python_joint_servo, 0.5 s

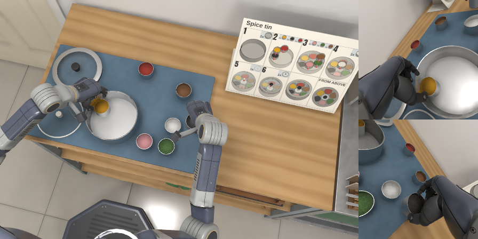R joints 57 43 -52 89 52 -80 -24, 538 -291 106, 0 0 -100, 88 48 0, 35, tips 15 11 124, 15 78 126, 6 44 68, -10 40 60, -21 40 55. L joints 27 42 -58 95 32 -77 13, 531 50 106, 0 -5 -100, -88 47 -2, 30, tips 15 -16 124, 15 -77 125, 6 -43 73, -10 -40 66, -21 -39 59. Torso joints 643. Base. Camera 164 -326 1212, 31 7 -95, 23 -97 0
right.servo_j([0.992, 0.759, -0.911, 1.550, 0.906, -1.392, -0.412])
right.gripper.move(0.035)
right.move_thumb(0.015, 0.011, 0.124)
right.move_index(0.015, 0.078, 0.126)
right.move_middle(0.006, 0.044, 0.068)
right.move_ring(-0.010, 0.040, 0.060)
right.move_little(-0.021, 0.040, 0.055)
left.servo_j([0.475, 0.729, -1.017, 1.659, 0.555, -1.337, 0.236])
left.gripper.move(0.030)
left.move_thumb(0.015, -0.016, 0.124)
left.move_index(0.015, -0.077, 0.125)
left.move_middle(0.006, -0.043, 0.073)
left.move_ring(-0.010, -0.040, 0.066)
left.move_little(-0.021, -0.039, 0.059)
torso.move(0.643)
base.move(0.000, 0.000, 0.000)

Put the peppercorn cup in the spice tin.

right.servo_j([0.841, 0.739, -0.966, 1.759, 0.788, -1.465, -0.120])
right.gripper.move(0.020)
right.move_thumb(0.016, 0.024, 0.123)
right.move_index(0.016, 0.066, 0.124)
right.move_middle(0.006, 0.044, 0.065)
right.move_ring(-0.010, 0.042, 0.057)
right.move_little(-0.021, 0.041, 0.052)
left.servo_j([0.685, 0.543, -0.960, 1.818, 0.550, -1.327, 0.338])
left.gripper.move(0.024)
left.move_thumb(0.015, -0.020, 0.124)
left.move_index(0.015, -0.071, 0.125)
left.move_middle(0.006, -0.043, 0.074)
left.move_ring(-0.010, -0.041, 0.066)
left.move_little(-0.021, -0.039, 0.060)
